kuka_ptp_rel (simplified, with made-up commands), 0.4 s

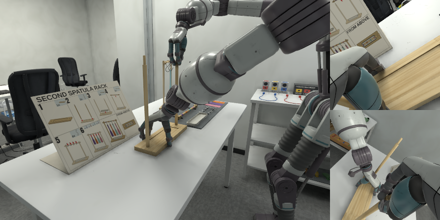R joints 113 25 -109 101 98 -38 2, 631 129 361, -1 0 -100, 31 95 0, 2, tips 22 47 152, 33 64 152, 9 74 155. L joints 75 58 -101 93 35 -29 57, 682 328 19, 1 -1 -100, -97 23 -2, 107, tips 22 7 153, 30 -123 156, 6 -119 155. Torso joints 550. Base. Camera 420 1089 420, 27 -91 -30, -96 -28 -1

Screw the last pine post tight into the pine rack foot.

R: PTP_REL {A1 -0.78, A2 -0.10, A3 2.33, A4 6.07, A5 -26.45, A6 -9.82, A7 42.75}
R: GRIP(0.0)
R: SET_thumb({thumb_x -0.1, thumb_y -1.0, thumb_z 1.0})
R: SET_index({index_x -0.5, index_y 1.1, index_z 0.9})
L: PTP_REL {A1 0.23, A2 0.11, A3 0.10, A4 0.24, A5 -0.02, A6 -0.19, A7 -0.01}
L: GRIP(92.7)
L: SET_thumb({thumb_x -1.7, thumb_y -0.6, thumb_z 0.7})
SET_torso({t1 -1.1})
